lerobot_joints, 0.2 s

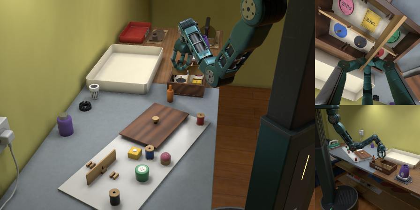R joints 7 24 98 -20 -82 -141, 572 -83 904, 15 8 -98, -68 73 -5, 2, tips 0 -12 153, 7 4 151, -7 4 151. Torso joints 685. Base. Camera -584 822 1616, 70 -47 -53, -56 -83 -1
{"j1.pos": 6.9, "j2.pos": 23.8, "j3.pos": 97.7, "j4.pos": -20.2, "j5.pos": -82.4, "j6.pos": -140.8, "grip.pos": 1, "thumb_x.pos": 0.0, "thumb_y.pos": -11.9, "thumb_z.pos": 152.8, "index_x.pos": 6.6, "index_y.pos": 3.8, "index_z.pos": 151.0, "middle_x.pos": -6.9, "middle_y.pos": 4.0, "middle_z.pos": 150.9, "t1.pos": 685.0, "forward.pos": 0.0, "left.pos": 0.0, "turn_left.pos": 0.0}

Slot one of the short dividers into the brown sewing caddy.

{"j1.pos": 8.9, "j2.pos": 21.8, "j3.pos": 99.8, "j4.pos": -16.7, "j5.pos": -80.2, "j6.pos": -140.2, "grip.pos": 0, "thumb_x.pos": 0.0, "thumb_y.pos": 9.0, "thumb_z.pos": 140.8, "index_x.pos": 0.6, "index_y.pos": -7.2, "index_z.pos": 145.6, "middle_x.pos": -1.1, "middle_y.pos": -7.9, "middle_z.pos": 145.6, "t1.pos": 685.1, "forward.pos": 0.0, "left.pos": 0.0, "turn_left.pos": 0.0}
